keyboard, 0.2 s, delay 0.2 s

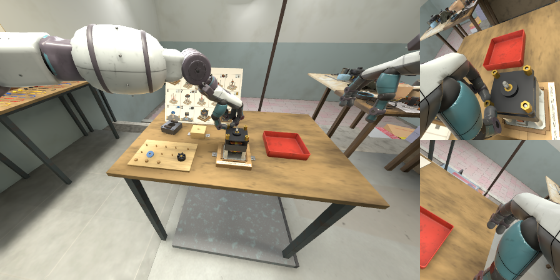R 489 200 427, 0 100 -1, 13 1 99, 90, tips 22 3 153, 34 113 155, 9 113 154. L 69 301 467, 0 100 0, -91 0 -41, 2, tips 27 -42 133, 27 -73 136, 9 -54 79. Base. Head 4 38. Camera 419, 0 61 79, 100 0 0

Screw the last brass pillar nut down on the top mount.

L> z11 thumb -1 -1 0 index 0 -2 0 middle 0 1 5
